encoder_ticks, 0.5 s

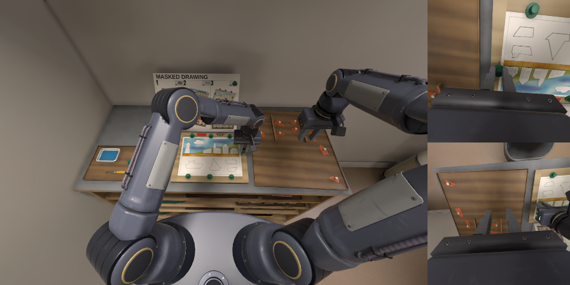R joints -18 11 -32 103 -15 63 -7, 401 -329 272, 0 0 -100, 0 100 0, 30. L joints -30 71 14 70 -36 57 59, 470 -141 80, 0 0 -100, 2 100 0, 14. Torso joints 566. Base. Head 0 56. Camera 44 -2 768, 56 0 -83, 0 -100 0
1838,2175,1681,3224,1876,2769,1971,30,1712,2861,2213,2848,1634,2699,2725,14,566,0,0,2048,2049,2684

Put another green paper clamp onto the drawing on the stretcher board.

1838,2175,1681,3224,1876,2769,1971,30,1715,2883,2203,2848,1629,2676,2727,0,566,0,0,2048,2049,2684
